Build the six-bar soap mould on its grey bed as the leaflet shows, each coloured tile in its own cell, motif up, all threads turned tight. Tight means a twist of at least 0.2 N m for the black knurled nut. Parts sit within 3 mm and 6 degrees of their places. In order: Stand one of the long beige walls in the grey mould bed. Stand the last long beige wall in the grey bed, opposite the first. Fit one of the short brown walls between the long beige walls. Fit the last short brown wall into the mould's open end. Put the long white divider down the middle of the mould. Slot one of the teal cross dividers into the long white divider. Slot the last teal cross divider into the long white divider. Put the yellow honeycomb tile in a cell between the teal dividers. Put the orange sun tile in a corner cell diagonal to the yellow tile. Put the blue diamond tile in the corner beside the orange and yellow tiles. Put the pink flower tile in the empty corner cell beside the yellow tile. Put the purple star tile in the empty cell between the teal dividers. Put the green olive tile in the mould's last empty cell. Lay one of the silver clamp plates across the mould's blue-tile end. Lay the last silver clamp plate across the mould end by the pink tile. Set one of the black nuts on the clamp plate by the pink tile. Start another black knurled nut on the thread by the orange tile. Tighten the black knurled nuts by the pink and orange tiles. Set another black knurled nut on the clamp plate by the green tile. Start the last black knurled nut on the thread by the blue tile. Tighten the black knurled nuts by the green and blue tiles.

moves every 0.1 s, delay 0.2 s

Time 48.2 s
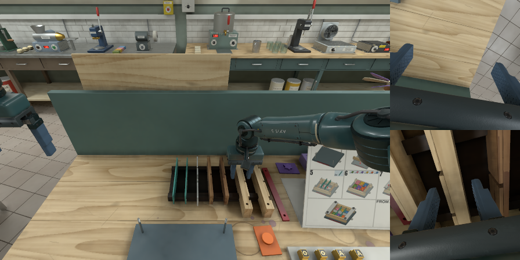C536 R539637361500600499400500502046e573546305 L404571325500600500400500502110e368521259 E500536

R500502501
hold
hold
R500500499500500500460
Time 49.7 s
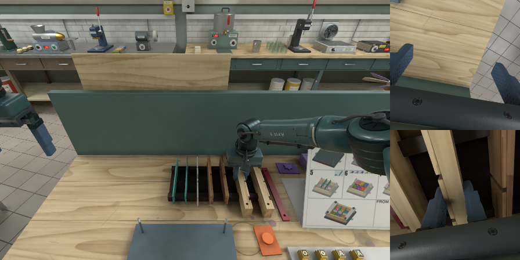C536 R539639361500600499400500502023e572548305 L404571325500600500400500502110e368521259 E500536

R500462500
R499458498500501500500
R494460494500505500500
R489466489500511500500e503474497
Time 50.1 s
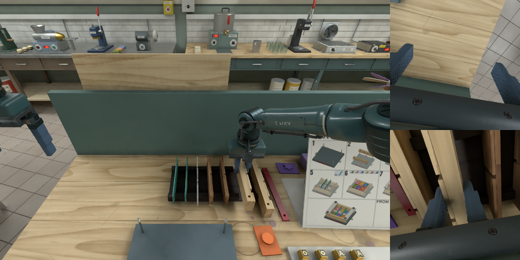C536 R539627361500600499400500503024e576541304 L404571325500600500400500502110e368521259 E500536

R481475481500518500500
R473484473500525499500
R464492466499532499500
R459497462500537500500
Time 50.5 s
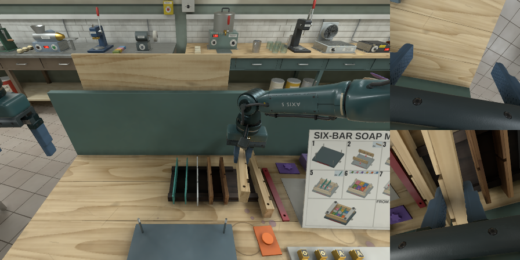C536 R534613357500600500402500519024e578530302 L404571325500600500400500502110e368521259 E500536

R458500460500539500500e478481501
R458500460500540500500e473481501
R458500460500540499500
R458501460500540499500
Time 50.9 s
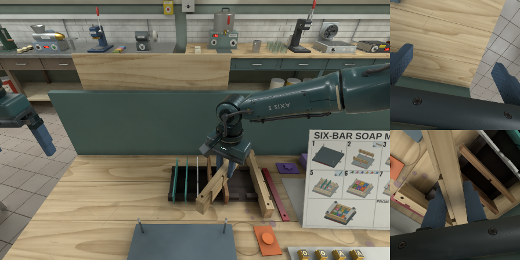C536 R517611341501600499424501565023e571522302 L404571325500600500400500502110e368521259 E500536

R460503463500537500500
R464504466501534500500
R472506473501527500500
R480508481500519500500
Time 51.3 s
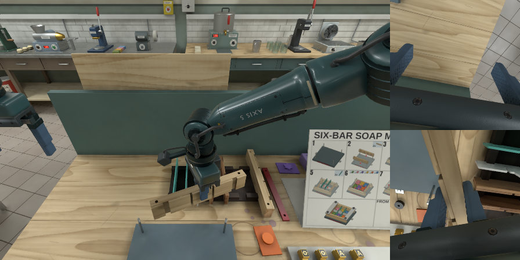C536 R499611325501600499472501596023e558516303 L404571325500600500400500502110e368521259 E500536

R489508489500511500500
R495507495500505500500
hold
hold
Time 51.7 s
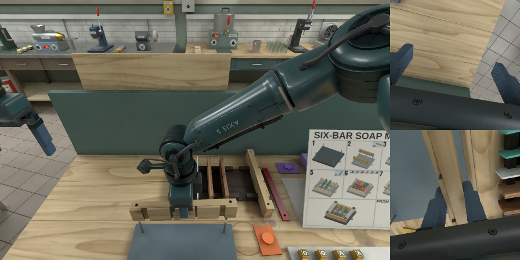C536 R490615316502600499502501600023e547515303 L404571325500600500400500502110e368521259 E500536

hold
R499499500500500501500
R498499499500500502500
R498500498
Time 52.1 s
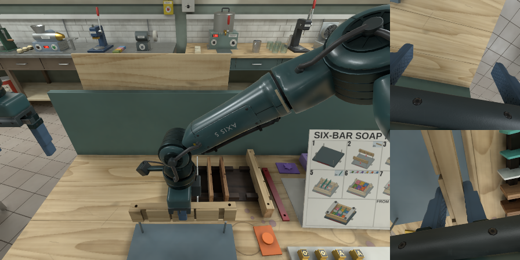C536 R489616316501600499503501600023e547515303 L404571325500600500400500502110e368521259 E500536

R499502498500500501500e497498499
R499505499500500501500
R499506500
R500505500
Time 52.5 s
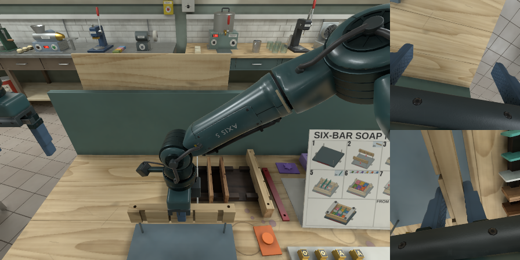C536 R489616315499600499503501600023e547515303 L404571325500600500400500502110e368521259 E500536

R500504501
hold
hold
hold
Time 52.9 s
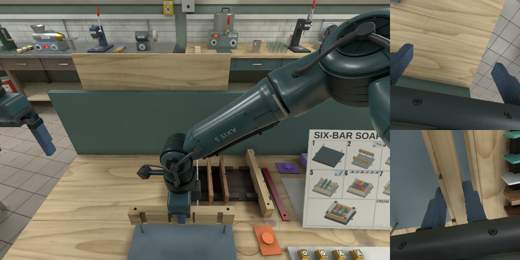C536 R488619315499600499503501600023e546516303 L404571325500600500400500502110e368521259 E500536

R500504501
R500509500
R500515501
R500520501
R500524501e496520505
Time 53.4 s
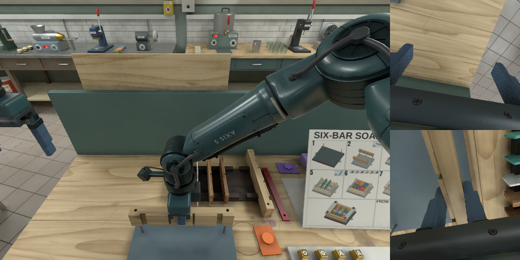C536 R488621315499600499503501600023e546517303 L404571325500600500400500502110e368521259 E500536

R500523501e501524506
R500521501e505525506
R500517501e505523505
R500512501e503516503
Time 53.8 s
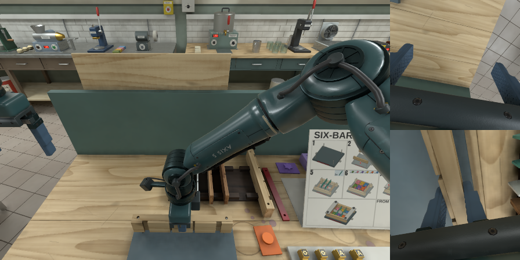C536 R488630315499600499503501600023e545525306 L404571325500600500400500502110e368521259 E500536

R500506501
R500502501
hold
hold
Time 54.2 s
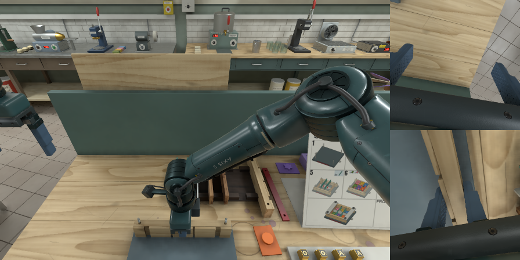C536 R488636315499600499503501600024e546532307 L404571325500600500400500502110e368521259 E500536

hold
R500500501500500501514
hold
hold
hold
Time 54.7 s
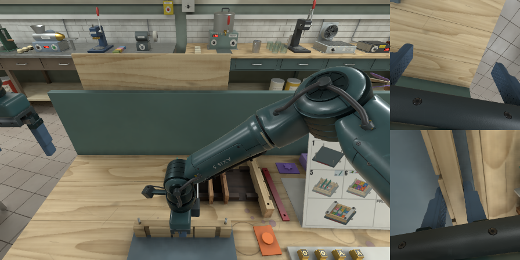C536 R488636315499600500503501600027e546532307 L404571325500600500400500502110e368521259 E500536

R500498499
R500494499
R500486500
R500478500
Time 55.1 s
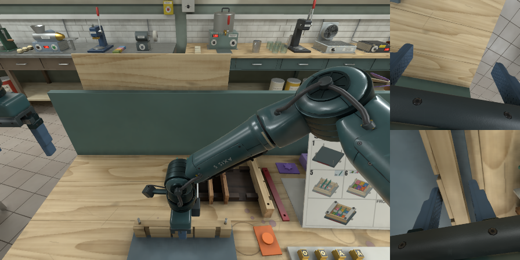C536 R488636315499600499503501600037e546532307 L404571325500600500400500502110e368521259 E500536

R502472501500502500500
R506469504500504499500
R514471510500509499508
R523477516499516500500
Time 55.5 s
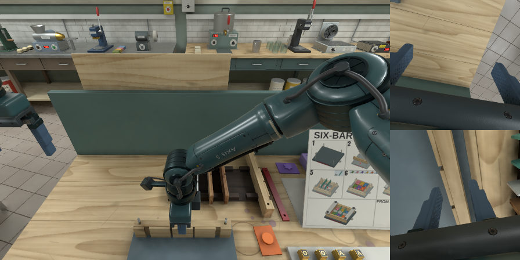C536 R489627315498600499504501600037e549527306 L404571325500600500400500502110e368521259 E500536

R533485524499523500500
R541493530500528500500
R547498534500532500500
R549500537500534500500e537510496
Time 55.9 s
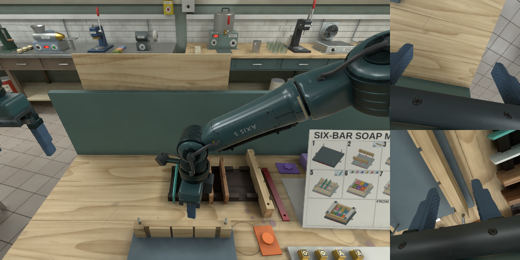C536 R498617322499600499526501597045e559520304 L404571325500600500400500502110e368521259 E500536

R550501537499535499500e539519496
R550502536499535499500e532516495
R550501537500534499500e527515494
R550501537500534499500e524517494
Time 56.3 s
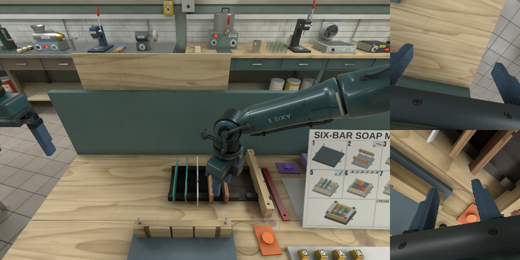C536 R519617337499600499569502572045e575524302 L404571325500600500400500502110e368521259 E500536

R549502535500534500500e517514496
R544504533500531500500
R537509527500525499500
R527515520501519499500
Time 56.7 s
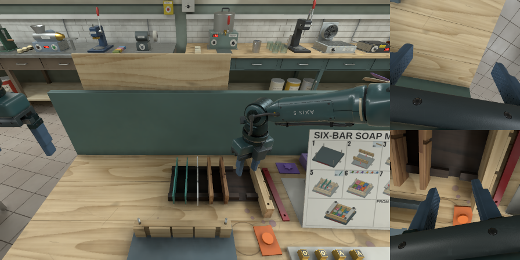C536 R541617352499600499596502529045e584530300 L404571325500600500400500502110e368521259 E500536

R517520513501512500500
R508521507500506500500
R502518503
R500513501
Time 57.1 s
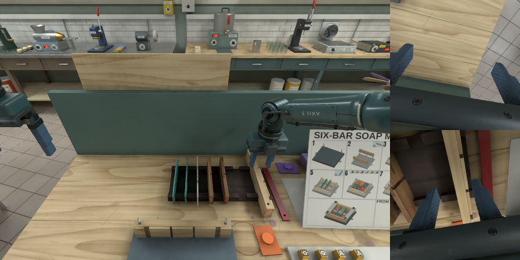C536 R554623361499600499600501499045e585536300 L404571325500600500400500502110e368521259 E500536

R500507500
R500503500
hold
hold
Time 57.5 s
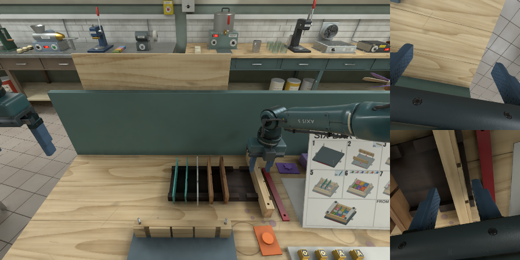C536 R555629362499600499600501497045e583540301 L404571325500600500400500502110e368521259 E500536

hold
R501502498
R501505498
R502508498501500499500
R501510498
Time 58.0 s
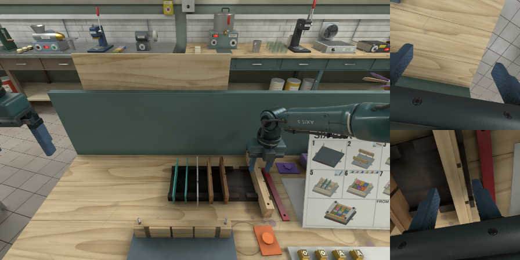C536 R555630361499600499600501497045e583540301 L404571325500600500400500502110e368521259 E500536

R501512499e501510500 Le500500500
R501513500e500513500
R501513500e499511500
R499511500e498508500
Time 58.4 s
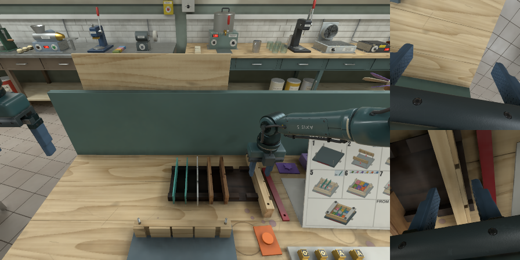C536 R555634361500600500600500498045e584543301 L404571325500600500400500502110e368521259 E500536

R499508500
R500505500
R500503500
hold
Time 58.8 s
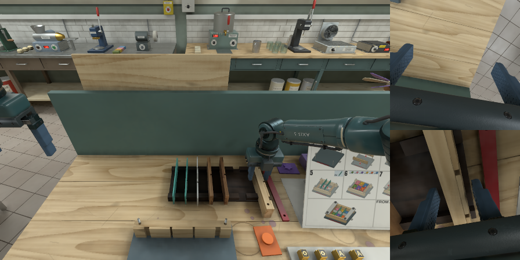C536 R555639361500600500600500497045e583547301 L404571325500600500400500502110e368521259 E500536

hold
R500500500500500500460
R500500500500500500460
R500500500500500500460
R500500500500500500465
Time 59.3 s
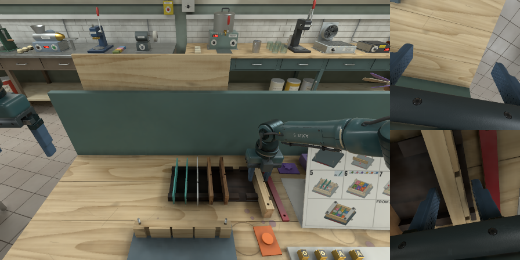C536 R555639361500600500600500498044e583547301 L404571325500600500400500502110e368521259 E500536

hold
hold
hold
hold
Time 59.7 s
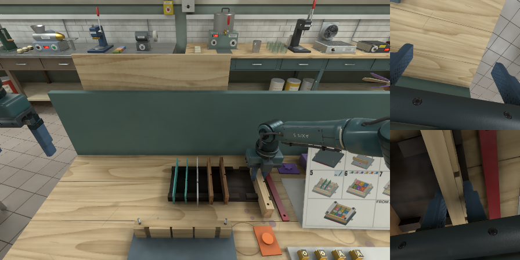C536 R555640361500600500600500498024e583547301 L404571325500600500400500502110e368521259 E500536

R500494500
R500487500
R500476500
R500467499
R500461500
R500461500
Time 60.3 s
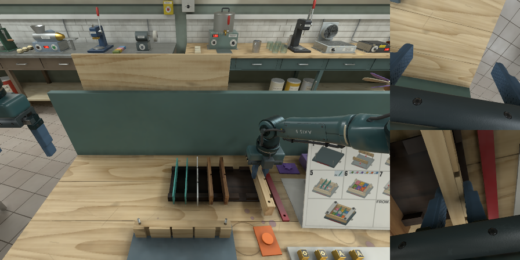C536 R555634360500600500600500498023e584544301 L404571325500600500400500502110e368521259 E500536

R500462500
R500465499
R500474499
R500483500
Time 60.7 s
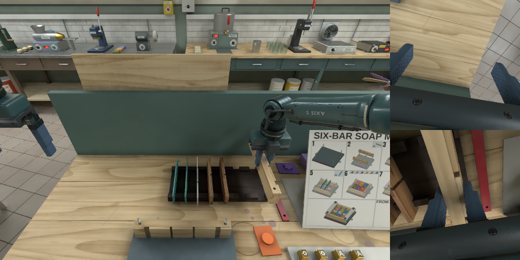C536 R555618361500600500600500497023e588535299 L404571325500600500400500502110e368521259 E500536

R500491500
hold
hold
hold
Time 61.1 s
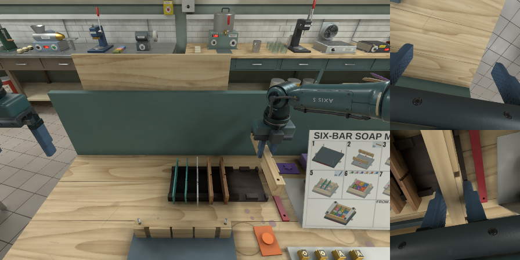C536 R555610360500600500600500497023e589531298 L404571325500600500400500502110e368521259 E500536

B497500500
B487500500
B473500500
B459499500
B448499499
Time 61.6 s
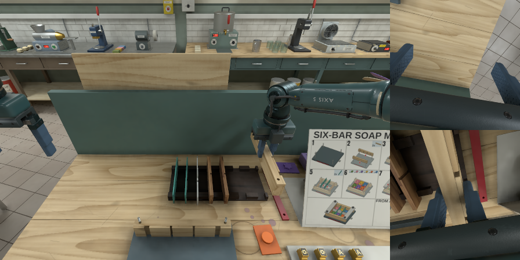C536 R555610360500600499600500497023e589531297 L404571325500600500400500502110e368521258 E500536

B441499499
B439500499
B440499500
B444499500
